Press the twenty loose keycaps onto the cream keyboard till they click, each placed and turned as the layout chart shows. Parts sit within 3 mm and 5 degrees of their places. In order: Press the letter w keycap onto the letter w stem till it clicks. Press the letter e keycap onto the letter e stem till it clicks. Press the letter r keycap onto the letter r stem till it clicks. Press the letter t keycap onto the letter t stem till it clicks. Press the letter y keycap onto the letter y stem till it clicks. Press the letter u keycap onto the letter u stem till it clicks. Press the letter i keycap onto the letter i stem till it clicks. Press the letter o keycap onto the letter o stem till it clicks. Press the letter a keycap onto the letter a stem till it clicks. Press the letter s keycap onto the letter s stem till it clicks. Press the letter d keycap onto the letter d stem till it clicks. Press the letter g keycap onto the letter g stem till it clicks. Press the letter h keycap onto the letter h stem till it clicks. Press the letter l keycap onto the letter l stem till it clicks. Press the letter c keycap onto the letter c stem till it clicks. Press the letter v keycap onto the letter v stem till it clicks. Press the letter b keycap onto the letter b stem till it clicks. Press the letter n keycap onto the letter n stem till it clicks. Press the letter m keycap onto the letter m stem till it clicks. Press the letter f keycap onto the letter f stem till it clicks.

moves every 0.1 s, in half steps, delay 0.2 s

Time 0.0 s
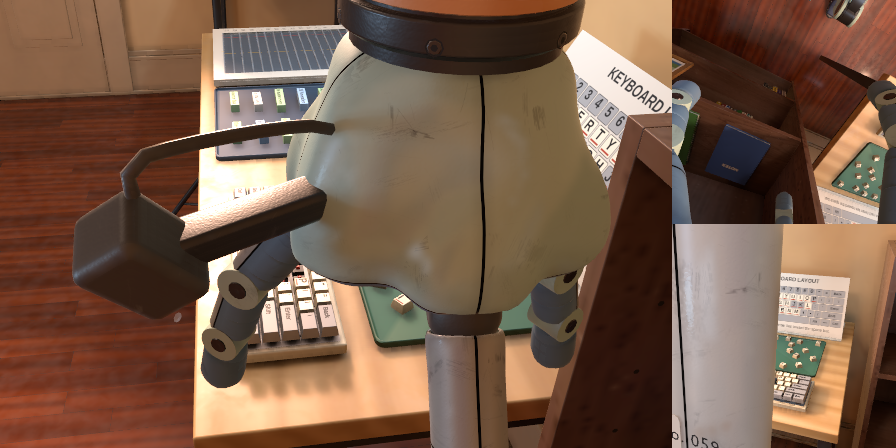C533 R508552294499600500491500600142t500418647i571541647m429541647e425461297

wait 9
R498504501500502500500t500501500i499500500m501500500
R490524510500510500500t500512500i490494500m510494500
R482546519500520497500
R473564527500528497500t500510499i491495499m509495499
R468576530500534500500t500507499i491495499m509495499
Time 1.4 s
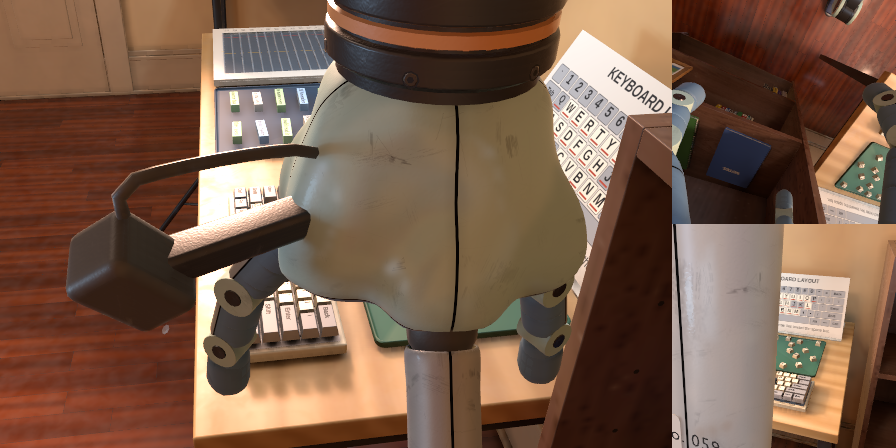C533 R507554295499600500494500600141t500422647i568539647m432539647e425461298

R466582535500536500500t500506500i490495500m510495500
R468580533500536500500t500505500i490494500m510494500
R472570530502532499500t500506500i489494500m511494500
R477556523503526500500t500507500i490494500m510494500
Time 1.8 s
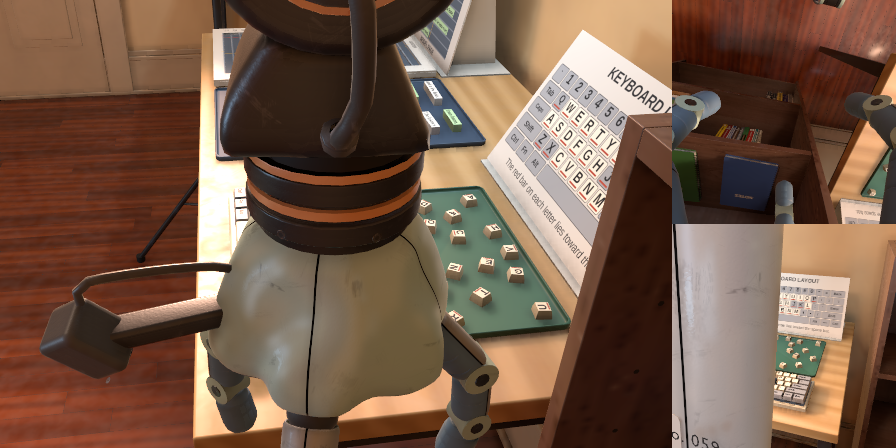C533 R499572302500600499521501598109t500435647i553531647m447531647e426461298

R487530513501514502500t500508500i490494500m510494500
R495508504t500508500i490494496m510494496
Rt500509500i490494492m510494492
R500500500t500509500i488493487m512493487
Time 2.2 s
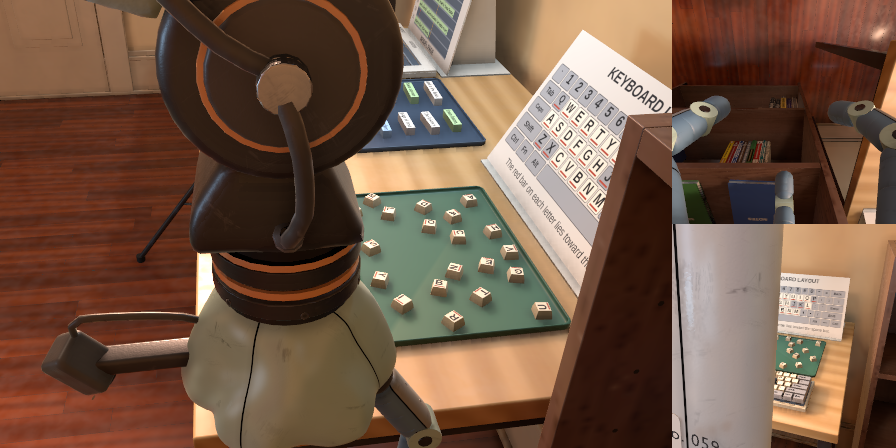C533 R495582306500600500536500593088t500443647i543525647m457525647e429462299

Rt500510498i490494490m510494490
Rt500512493i490494494m510494494
Rt500512490i492495498m508495498
Rt500512489i495497499m505497499
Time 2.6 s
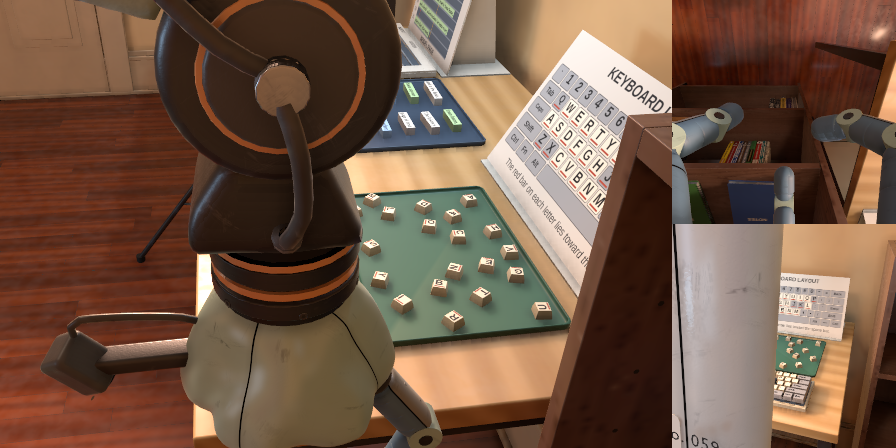C533 R495582306500600500536500593058t500454646i528516635m472516635e429462299

Rt500510492i497498499m503498499 B500501500
Rt500508496 B500504500
Rt500506499 B500507500
Rt500505500i499500500m501500500 B501510500
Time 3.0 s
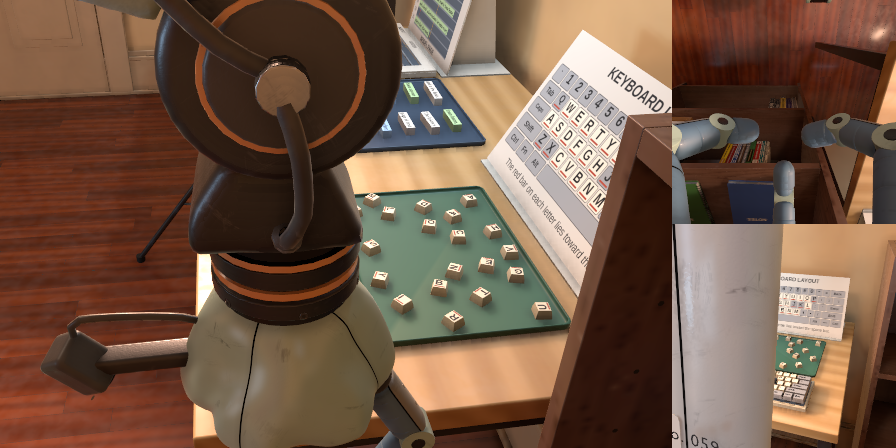C533 R495582307500600500536500593036t500470634i521512633m479512633e429462299

Rt500497501i493496497m507496497 B501514500
Rt500502500i500500501m500500501 B501517500
Ri501500501 B501519500
Rm497502501 B501522500
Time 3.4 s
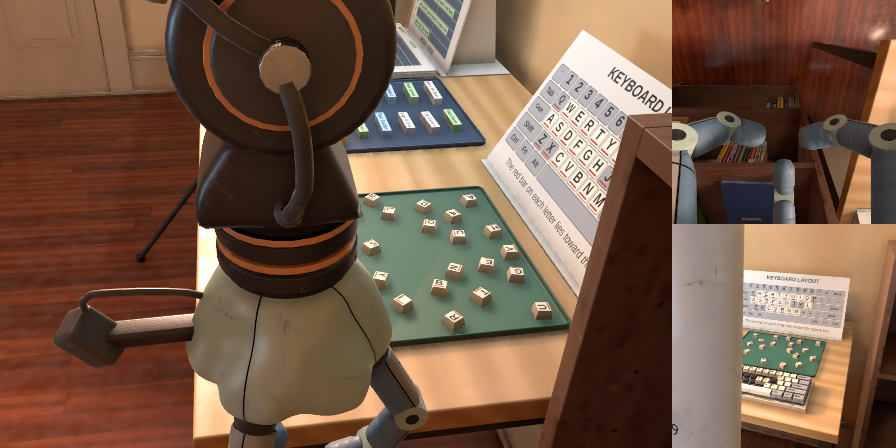C533 R495582312500600500536500593028t500474633i517510631m483510631e429462303

Ri501501500m499501500 B501525500
B501527500
B501529500
B502531500
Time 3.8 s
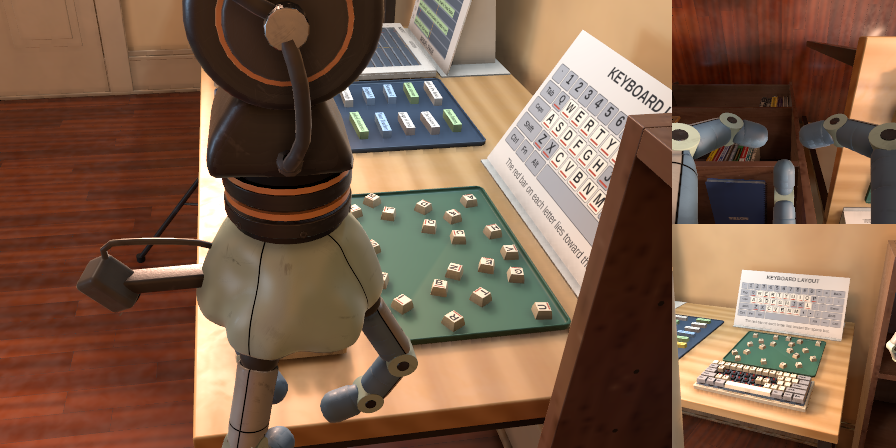C533 R494582322500600500536500593029t500477633i519511633m480512632e428462313

B502533500
B502535500
B501537500
B501538499
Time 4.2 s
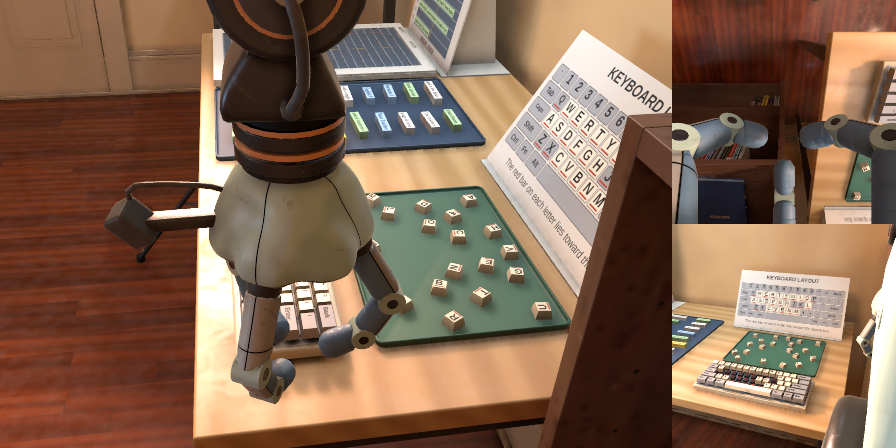C533 R494582335500600500536500593029t500477633i519511632m480512632e428462326

B502539499
B502539500
B502539500
B502539500
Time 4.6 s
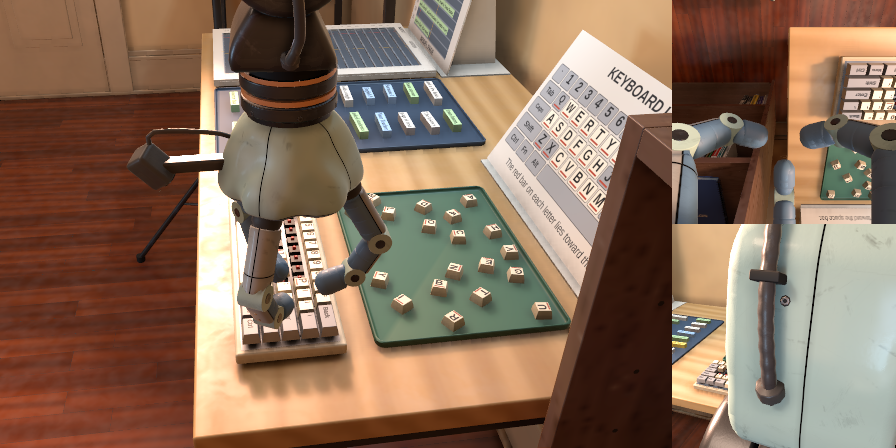C533 R493582352500600500536500593029t500477633i519511632m480512632e427462343

B502539500
B502539500
B502538500
B502537500
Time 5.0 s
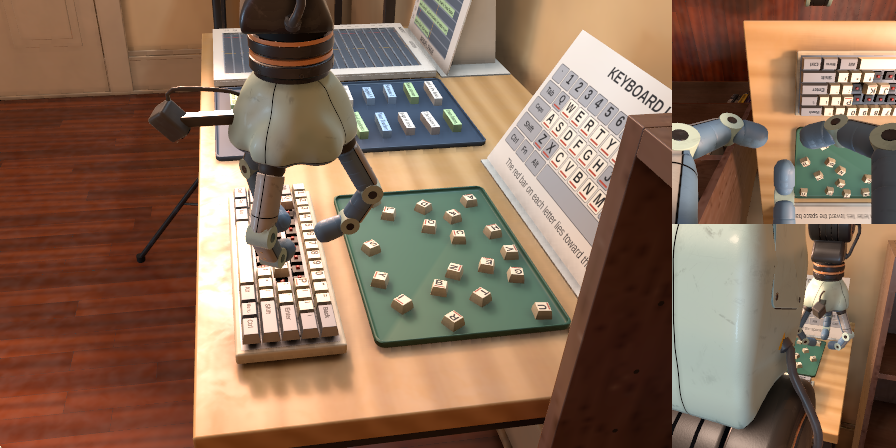C533 R492582367500600500536500593029t500477633i519511632m480512632e426462360

B502536500
B501535500
B501533500
B502531500
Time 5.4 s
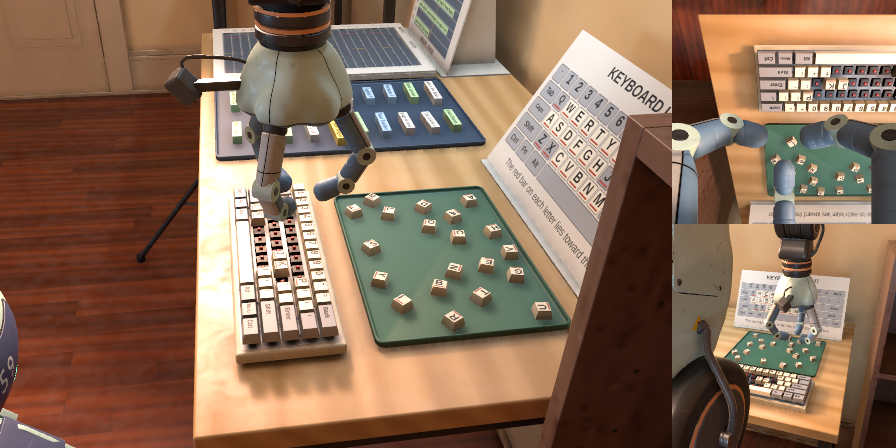C533 R492582385500600500536500593029t500477633i519511632m480512632e425462376

B502529500
B501527500
B501524500
B501522500
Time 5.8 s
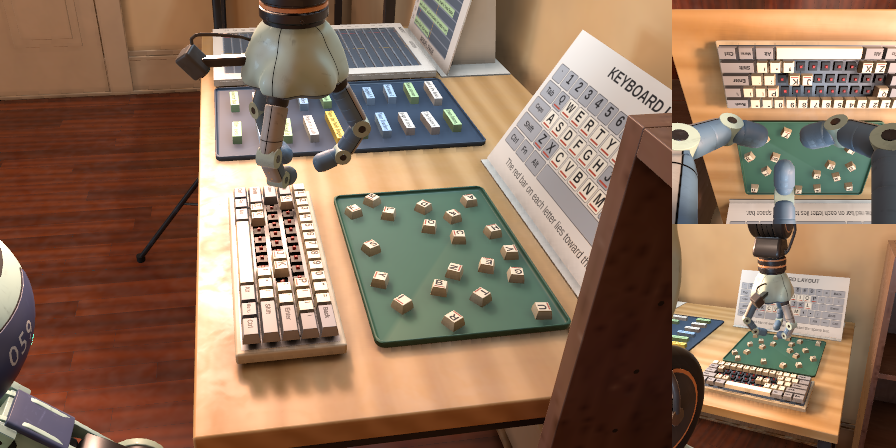C533 R491582399500600500536500593029t500477633i519511632m480512632e425462390

B501519500
B501516500
B501513499
B500510499
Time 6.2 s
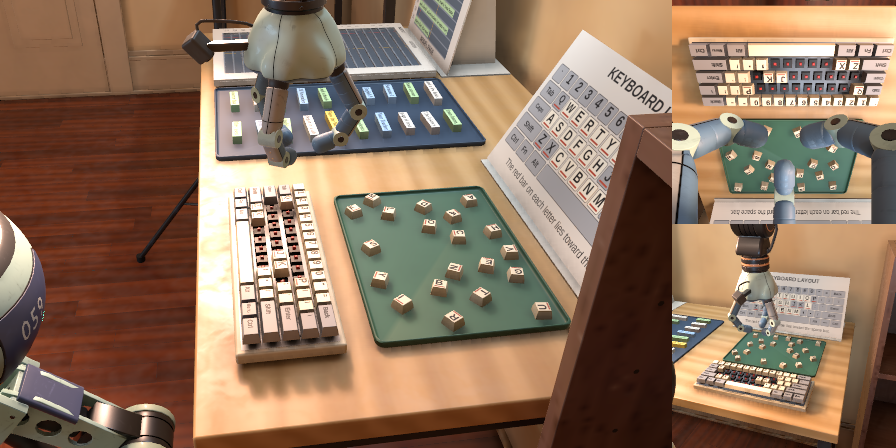C533 R490582408500600500536500593029t500477633i519511632m480512632e424462400

B500507500
hold
hold
hold
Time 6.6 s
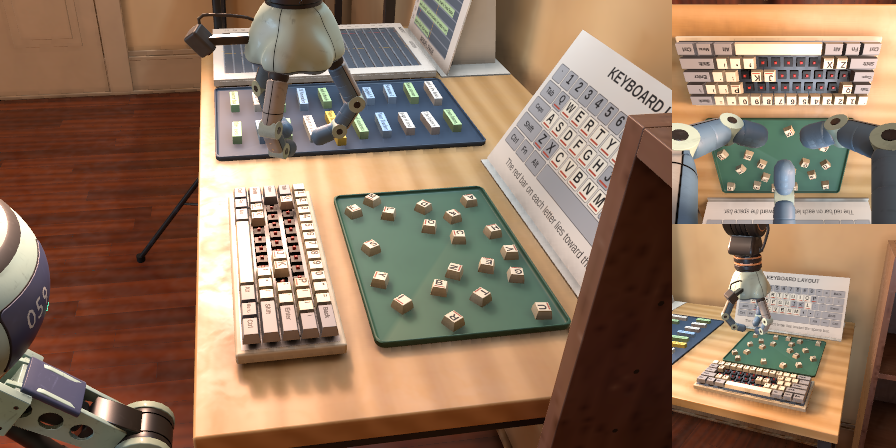C533 R490582412500600500536500593029t500477633i519511632m480512632e424462404

hold
hold
R517500509500492500500
R541500519498480501500
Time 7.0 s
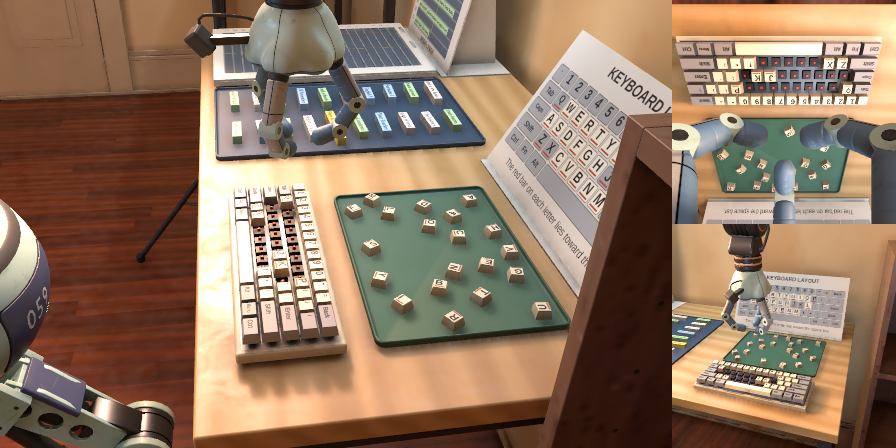C533 R490582411500600500536500593029t500477633i519511632m480512632e424462404

R572502533498464501500
R596508544500452500500
R608524547500446500500
R610542548502446499500
